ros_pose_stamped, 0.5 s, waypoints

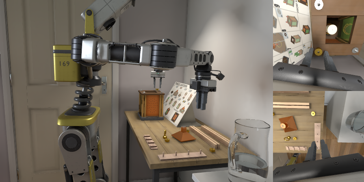R 535 -138 1015, 0 0 -100, 38 -92 0, 16. L 443 568 1017, 0 0 -100, -99 12 0, 33. Base. Camera 219 -959 1199, 4 99 -14, 100 -4 2
right_pose: {position: {x: 0.5353, y: -0.1375, z: 1.0151}, orientation: {x: -0.981, y: -0.196, z: 0.000, w: 0.002}}
right_gripper: {position: 0.0157}
left_pose: {position: {x: 0.4433, y: 0.5677, z: 1.0167}, orientation: {x: 0.662, y: -0.749, z: 0.002, w: 0.001}}
left_gripper: {position: 0.0334}
base: {forward: 0.0000, left: 0.0000, turn_left: 0.000}

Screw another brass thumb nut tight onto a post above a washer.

right_pose: {position: {x: 0.5353, y: -0.1375, z: 1.0152}, orientation: {x: -0.981, y: -0.196, z: 0.000, w: 0.002}}
left_pose: {position: {x: 0.4373, y: 0.3922, z: 1.0164}, orientation: {x: 0.799, y: -0.602, z: -0.003, w: -0.001}}
